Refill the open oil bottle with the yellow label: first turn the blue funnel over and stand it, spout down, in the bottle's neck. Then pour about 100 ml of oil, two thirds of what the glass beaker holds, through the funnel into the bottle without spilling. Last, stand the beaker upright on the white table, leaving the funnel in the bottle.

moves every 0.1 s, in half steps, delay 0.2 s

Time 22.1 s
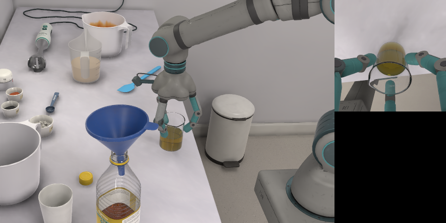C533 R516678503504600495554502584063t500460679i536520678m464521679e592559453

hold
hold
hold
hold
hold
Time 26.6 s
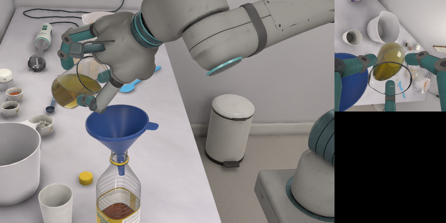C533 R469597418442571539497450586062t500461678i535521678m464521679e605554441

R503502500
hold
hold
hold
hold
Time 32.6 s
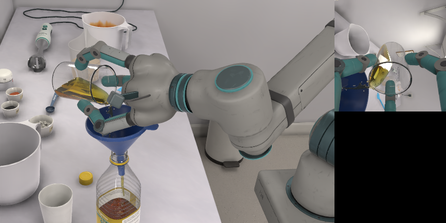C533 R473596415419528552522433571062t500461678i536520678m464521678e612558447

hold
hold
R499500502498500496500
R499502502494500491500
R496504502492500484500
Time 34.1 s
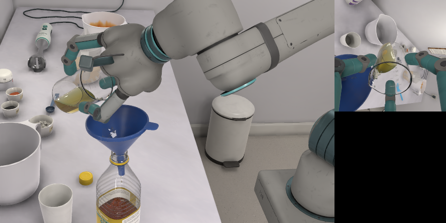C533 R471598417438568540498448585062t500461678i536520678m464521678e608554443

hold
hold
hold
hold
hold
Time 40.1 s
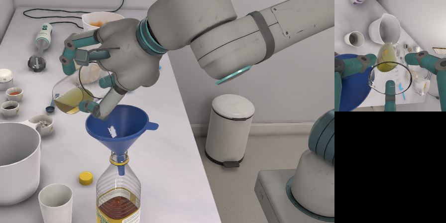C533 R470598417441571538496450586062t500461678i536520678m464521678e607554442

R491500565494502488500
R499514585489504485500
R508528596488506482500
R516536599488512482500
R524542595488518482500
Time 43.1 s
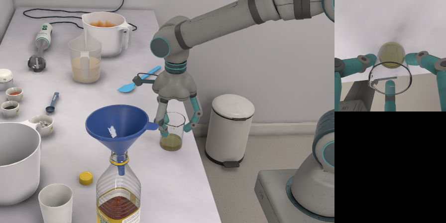C533 R516678502504600495554502584062t500461678i535521678m464521679e593558453

hold
R500500500t500510496i487492495m514492495
Rt500499500i499500500m501500500
Rt500498500i502501500m498501500
Rt500497500i503502500m497502500
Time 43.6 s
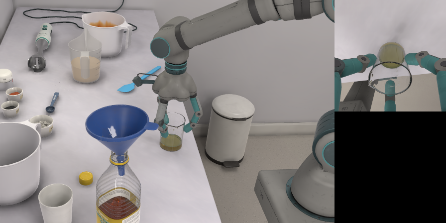C533 R516678502504600496554502584063t500460678i536520678m464521679e593559453

Rt500490500i508505500m491505500
Rt500483500i513508500m487508500
Rt500488500i510506500m491506500
Ri505503500m496503500
hold
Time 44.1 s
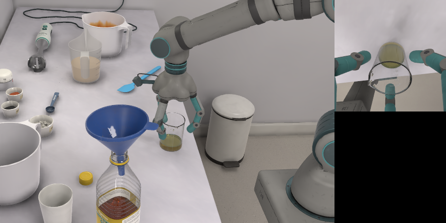C533 R516678502504600496554502584089t500446679i547527679m453527679e593558453

hold
R500494500
R500482500
R500462500
R500440500
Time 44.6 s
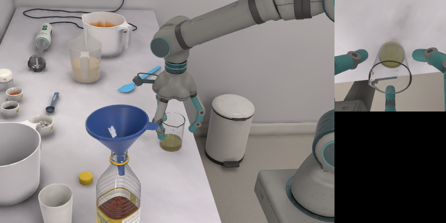C533 R516677502504600496554502584094t500443679i549528679m451529679e593558453

R500422500
R500410500
R500408500
R500416500
R500436500
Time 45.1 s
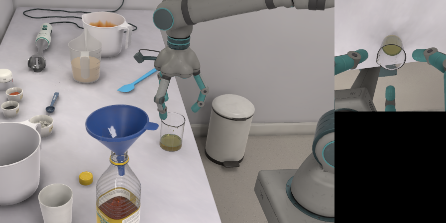C533 R516657502503600496554502584094t500443679i549528679m451529679e599556450

R500456500
R500478500
hold
R500498500
hold
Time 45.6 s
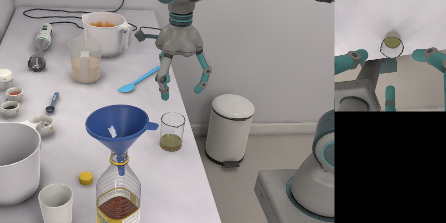C533 R516644502503600496554502584094t500443679i549528679m451529679e602554449

hold
hold
hold
hold
hold
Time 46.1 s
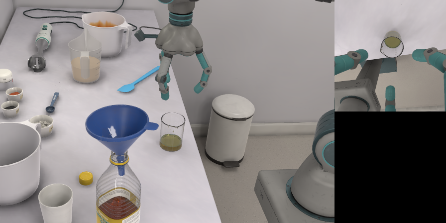C533 R516644502504600496554502584094t500443679i549528679m451529679e602554449

hold
hold
hold
hold
hold
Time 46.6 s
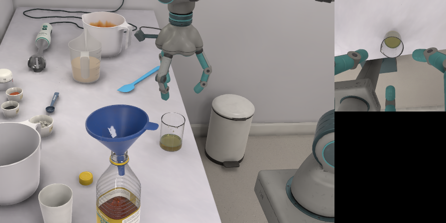C533 R516644502504600496554502584094t500443679i549528679m451529679e602554449

hold
hold
hold
hold
hold
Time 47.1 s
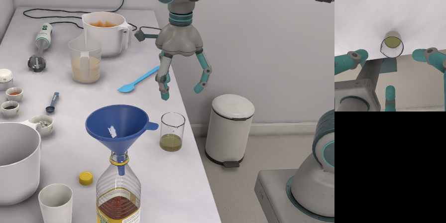C533 R516644502504600496554502584094t500443679i549528679m451529679e602554449

done
